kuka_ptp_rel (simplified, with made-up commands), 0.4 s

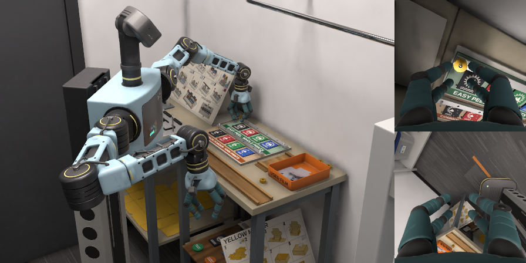R joints 89 88 -78 137 90 -91 -131, 364 -298 191, 17 0 -98, -98 0 -17, 30, tips 19 -23 131, 19 23 131, -19 23 131, -19 -23 131. L joints 15 99 -51 66 -66 62 -57, 290 688 30, -1 0 -100, 93 -37 -1, 27, tips 18 21 131, 19 -22 131, -19 -21 131, -19 21 131. Torso joints 734. Base. Camera 636 -1456 1018, -22 87 -44, 97 24 -2

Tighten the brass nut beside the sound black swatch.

R: PTP_REL {A1 0.00, A2 0.08, A3 0.00, A4 0.04, A5 0.01, A6 0.02, A7 -0.04}
R: GRIP(30.4)
L: PTP_REL {A1 -0.14, A2 0.12, A3 0.12, A4 0.23, A5 -0.10, A6 -0.11, A7 1.89}
L: GRIP(26.5)
